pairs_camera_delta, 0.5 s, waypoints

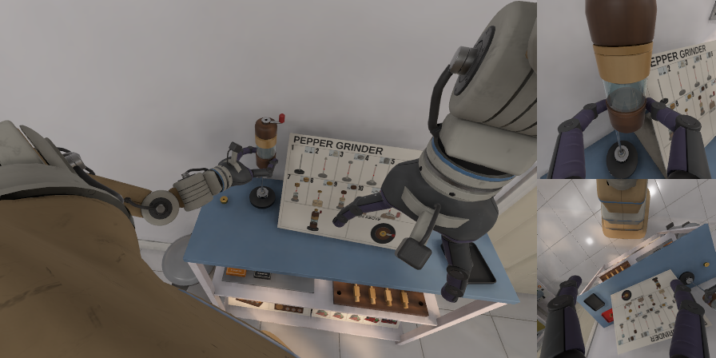R 156 93 325, 0 65 76, -75 -50 43, 126, tips 0 -74 146, 0 74 147. L -10 -62 700, 64 -38 67, 75 51 -43, 47, tips 0 32 145, 0 -32 146. Base. Head 41 49. Camera 713, 0 -65 -76

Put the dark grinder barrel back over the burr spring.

R: position x=+0 y=+0 z=+0 rotation rx=+0.0 ry=+0.0 rz=+0.0 | L: position x=-15 y=+3 z=+30 grip=-14 thumb thumb_x=+0 thumb_y=-30 thumb_z=-11 index index_x=+0 index_y=+43 index_z=-19 | base forward=+0 left=+0 turn_left=+0.0
